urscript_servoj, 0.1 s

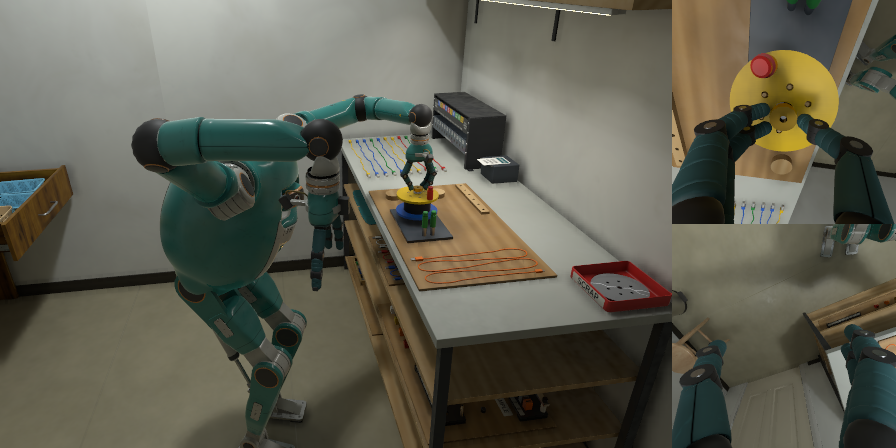R joints 52 133 -25 100 -51 90 96, 367 -485 296, 0 0 -100, 0 100 0, 126, tips 0 -75 146, 12 74 147, -12 74 147. L joints 90 82 -55 106 -85 95 -106, 494 304 140, 1 0 -100, -89 -46 -1, 29, tips 0 23 145, 12 -23 147, -12 -21 146. Torso joints 402. Base. Camera 569 -1284 785, -20 87 -45, 98 21 -2
servoj([0.9043, 2.3179, -0.4359, 1.7508, -0.8956, 1.5715, 1.6775]) # right
rq_move(0) # right
set_thumb([0.000, -0.075, 0.146]) # right
set_index([0.012, 0.074, 0.147]) # right
set_middle([-0.012, 0.074, 0.147]) # right
servoj([1.5780, 1.4225, -0.9558, 1.8485, -1.4824, 1.6554, -1.8474]) # left
rq_move(197) # left
set_thumb([0.000, 0.023, 0.145]) # left
set_index([0.012, -0.023, 0.147]) # left
set_middle([-0.012, -0.021, 0.146]) # left
set_torso([0.402])
set_base([0.000, 0.000, 0.0000])

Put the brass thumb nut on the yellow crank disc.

servoj([1.5812, 1.4228, -0.9515, 1.8418, -1.4733, 1.6622, -1.3725]) # left
rq_move(180) # left
set_thumb([0.000, 0.028, 0.145]) # left
set_index([0.012, -0.027, 0.147]) # left
set_middle([-0.012, -0.026, 0.146]) # left
set_base([0.000, 0.000, -0.0002])
